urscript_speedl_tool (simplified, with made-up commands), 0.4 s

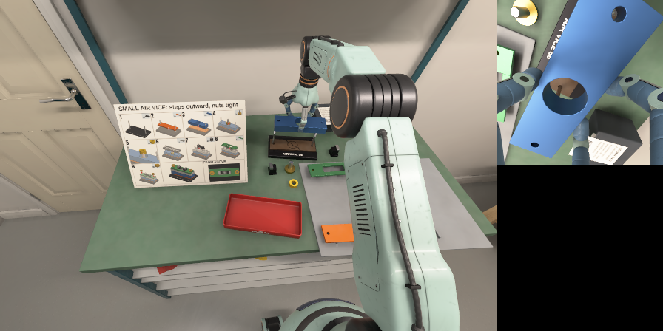R 191 544 641, 1 100 0, 7 0 100, 61, tips 0 -49 147, 28 18 145, -28 18 145. Base. Head -5 52. Camera 700, 0 79 61, 100 0 0

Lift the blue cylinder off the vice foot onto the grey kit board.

speedl(in_tool([-0.115, -0.168, 0.009, 0.01, 0.02, -0.12]), a=5)
rq_move(172)
set_thumb([0.000, 0.000, 0.000])
set_index([0.004, -0.001, 0.000])
set_middle([-0.002, 0.000, 0.000])
set_base([0.000, 0.000, 0.000])
set_head([0.00, 0.00])
